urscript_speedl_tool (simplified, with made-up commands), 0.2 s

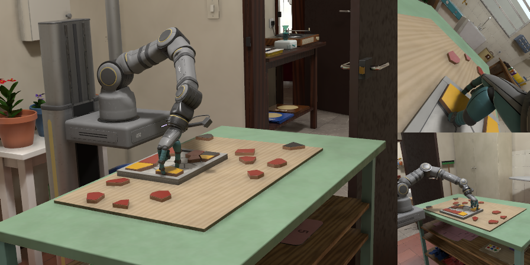R -104 512 1714, -1 100 -1, -65 -2 -76, 29, tips 13 10 105, 13 65 105, 6 38 53. Base. Camera 552, -1 23 97, 100 4 0

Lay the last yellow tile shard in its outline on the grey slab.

speedl(in_tool([0.000, -0.001, 0.002, 0.00, 0.00, 0.00]), a=5)
rq_move(209)
set_thumb([0.000, -0.031, 0.006])
set_index([-0.005, 0.026, 0.007])
set_middle([0.000, 0.000, 0.000])
set_base([0.000, 0.000, 0.00])
